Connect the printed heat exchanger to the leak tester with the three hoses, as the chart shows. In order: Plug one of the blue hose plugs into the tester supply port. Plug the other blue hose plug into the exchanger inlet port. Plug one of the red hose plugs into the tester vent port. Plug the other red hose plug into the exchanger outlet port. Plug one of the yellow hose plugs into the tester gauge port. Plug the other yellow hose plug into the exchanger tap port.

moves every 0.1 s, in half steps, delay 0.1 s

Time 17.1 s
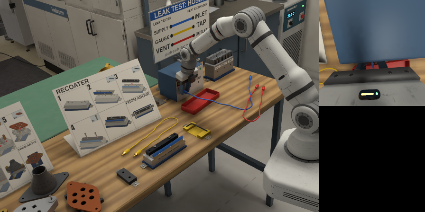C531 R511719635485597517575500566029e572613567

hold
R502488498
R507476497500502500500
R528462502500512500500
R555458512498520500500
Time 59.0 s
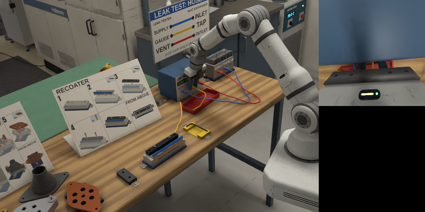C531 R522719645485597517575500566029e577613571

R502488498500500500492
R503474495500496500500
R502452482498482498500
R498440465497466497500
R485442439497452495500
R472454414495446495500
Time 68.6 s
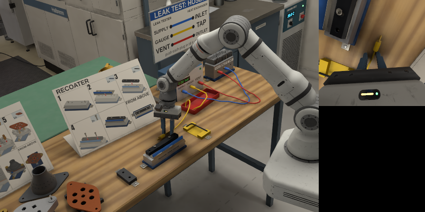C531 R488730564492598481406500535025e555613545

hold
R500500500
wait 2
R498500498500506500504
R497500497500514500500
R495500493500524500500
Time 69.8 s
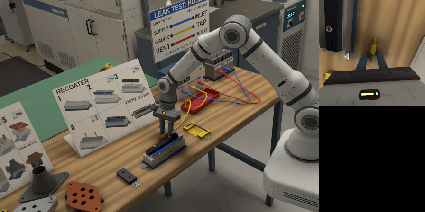C531 R485730562488598483419500559029e555612543

R483500484500526500500
R488500489500518500500
R493500494500510500500
R497500497
hold
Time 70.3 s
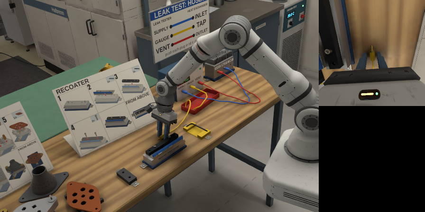C531 R482730559484598486433500574029e555612540

hold
hold
R500500502
R498500502500500500470
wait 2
R500500500
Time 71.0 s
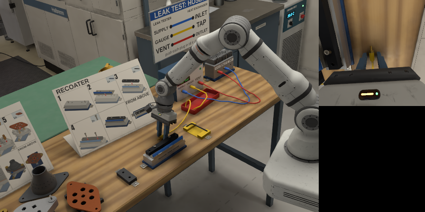C531 R481730559484598486433500574021e554612540

hold
hold
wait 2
R500486500
R500468502500502500500
R499438504500510500500
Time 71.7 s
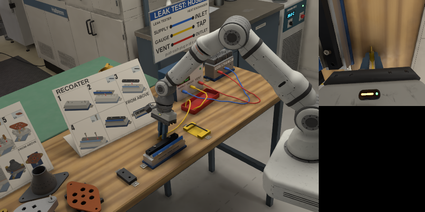C531 R481730559484598486433500574013e555612540

R503412507500518500500
R515390516500524500500
R531386527500528500500
R556400543500528500500
R578420556500528500500
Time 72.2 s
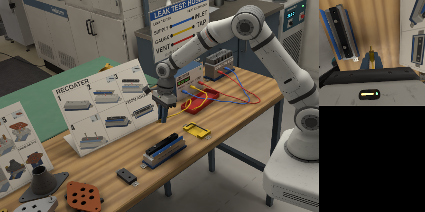C531 R484708562482598489446500584013e566602537

R594436566500528500500
R601446570498528498500
R603454570498528498500
R602460574500528498500
R602466576500528498500
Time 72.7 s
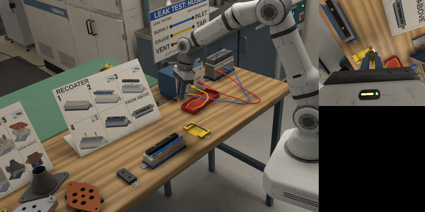C531 R509690580479598493471501596013e590590536

R603472580500528498500
R602478584500528498500
R602484586500526498500
R601490588502526500500
R599494590502526500500
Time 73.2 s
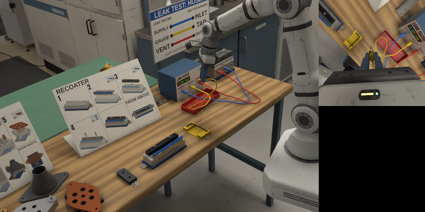C531 R533684598478598497492501600013e600588536

R599500591500526498500
R596502595500526498500
R593508598500526498500
R591510600502526498500
R585516605502526498500
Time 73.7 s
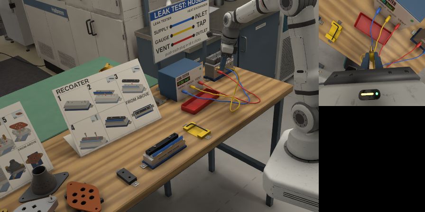C531 R560684623478598503517501599013e606589546

R578518609502528498500
R573524613500528500500
R569528614500528500500
R562532616502528498500
R558536619502528498500
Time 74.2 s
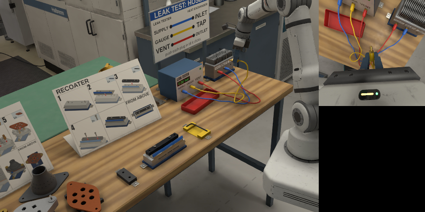C531 R577688648479598507538501593013e608596560

R551538620502528498500
R549542619500526500500
R540552617502526500500
R527562610502528500500
R505570589502526498500
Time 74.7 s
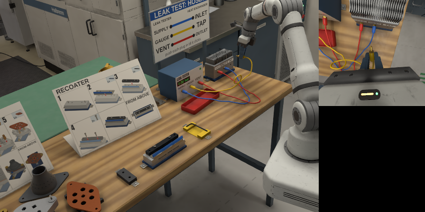C531 R591700680482598512561501580013e611616587

R490572565502522498500
R478568542502518500500
R477560528502514500500
R480548516500510500500
R486534509500508500500
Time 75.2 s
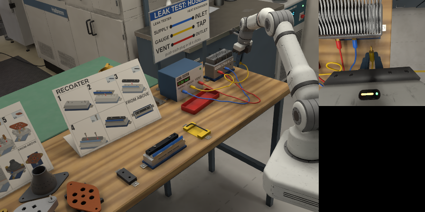C531 R589714693485598516573501569013e608628596

R493518505
R497506503502502500500
hold
hold
hold
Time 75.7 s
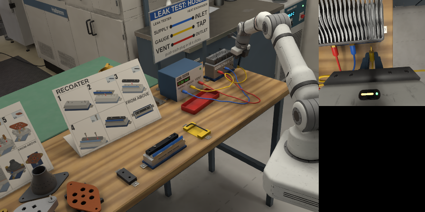C531 R587719694485597517575500566013e607631598

R500502502
R497502505
R494502509
R493500511
R493500511
R494500509
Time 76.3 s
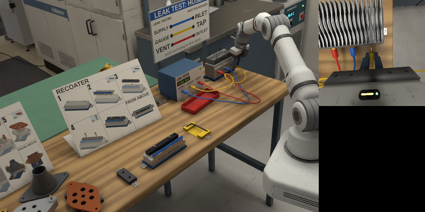C531 R586720696485598517575500566013e607633599

R492500508
R492500508
R490500510
R489502514
R489502514
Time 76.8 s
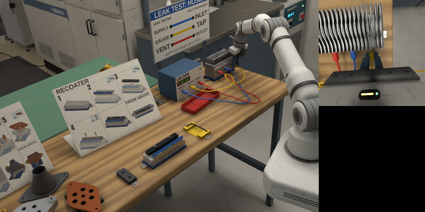C531 R584719698485598516575500566013e605636601

R489502512
R487502513
R486502517
R484502519
R484502517
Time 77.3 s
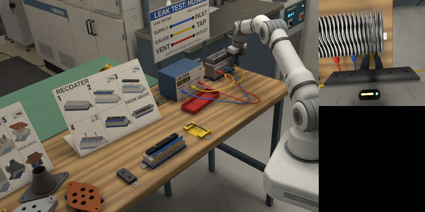C531 R583719699486598515575501566013e605639602

hold
R489502514
R492502510
R494502507
R497502503
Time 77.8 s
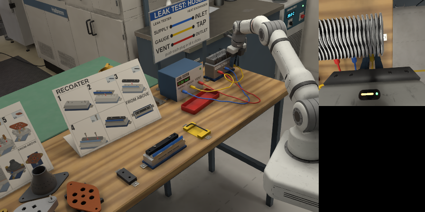C531 R583719699486598515575501566013e605639602

R500502500
R500502498
hold
hold
R500502500500500500516
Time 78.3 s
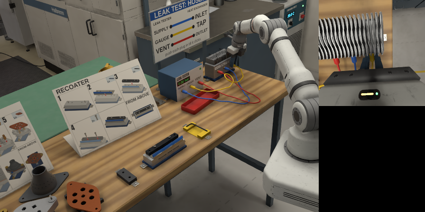C531 R583719699485597517575500566013e605637601

hold
R498502500
R498500500
R500488498
R505474497
R510452490
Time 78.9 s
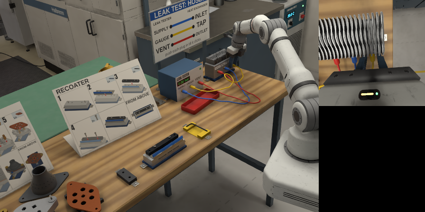C531 R583718699485597517575500566029e605636601

R516434481
R527418469
R540416458
R551422448
R557430439
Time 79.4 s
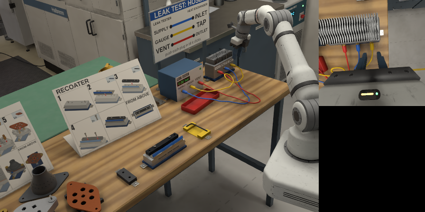C531 R588703693485597517575500566029e608624594

R558436433498500500500
R560440433
R555446438
R549454447
R535466463
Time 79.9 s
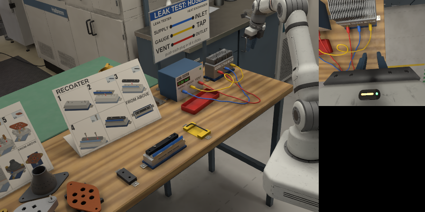C531 R602687677485597517575500566029e616607578

R524480477
R510492490
hold
R500498500
hold
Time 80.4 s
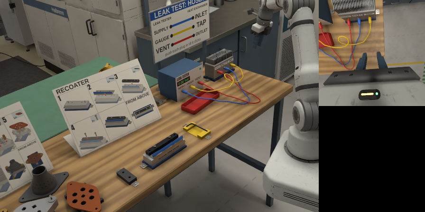C531 R608682671485597517575500566029e618602572

hold
hold
hold
hold
hold
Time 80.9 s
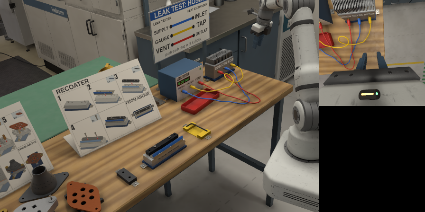C531 R608682672485598517575500566029e618602572

hold
hold
hold
hold
hold
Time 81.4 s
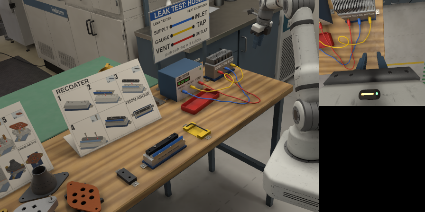C531 R608682672485598517575500566029e618602572

done
